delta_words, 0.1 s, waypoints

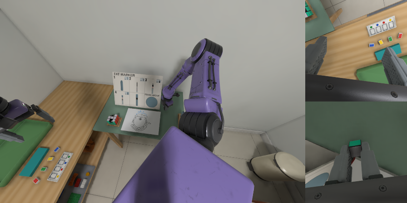R 111 722 490, -1 100 0, 53 1 -85, 20. L -456 378 160, 0 100 0, -64 0 -77, 94. Base. Head -50 52. Camera 1531, 0 79 61, 100 0 0

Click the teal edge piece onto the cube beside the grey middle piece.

R left 42 up 18 near 12 cw 12 close 20 L left 1 down 1 tipaway 0 B500500500 E501500
